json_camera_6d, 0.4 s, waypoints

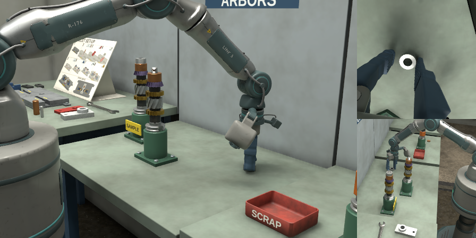R 211 139 1237, -1 97 26, -20 25 -95, 50. Base. Camera 473, 0 -97 -26
{"arm": {"position": [0.211, 0.139, 1.237], "rotation": [0.979, 0.059, -0.196, -0.204, 0.250, -0.946], "gripper": 0.050}, "base": [0.000, 0.000, 0.000]}

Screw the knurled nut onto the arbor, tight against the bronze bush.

{"arm": {"position": [0.210, 0.145, 1.239], "rotation": [0.979, 0.057, -0.196, -0.204, 0.251, -0.946], "gripper": 0.050}, "base": [0.000, 0.000, 0.000]}
